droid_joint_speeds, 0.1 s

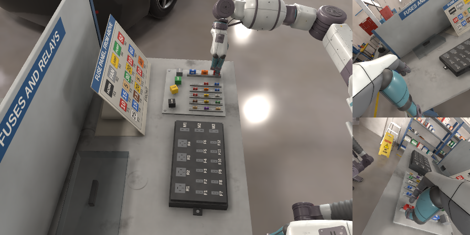R joints 102 90 -61 92 131 -85 -77, 581 -576 47, 1 8 -100, 20 98 9, 9, tips 22 37 153, 23 78 155, 9 54 93. L joints 151 70 -67 136 -84 101 -114, 502 248 288, 0 0 -100, -100 0 0, 119, tips 22 14 152, 30 -130 154, 6 -130 154. Torso joints 278. Camera 740 411 905, 1 -63 -77, -100 -4 1

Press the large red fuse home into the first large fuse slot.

[-0.10, 0.03, -0.07, -0.01, 0.06, 0.11, -0.19, 0.93, 0.000, 0.000, 0.000, 0.000, 0.000, 0.000, 0.000, 0.000, 0.000, 0.00, 0.00, 0.00, 0.00, 0.00, 0.00, 0.00, 0.00, 0.000, 0.000, 0.000, 0.000, 0.000, 0.000, 0.000, 0.000, 0.000, 0.000]
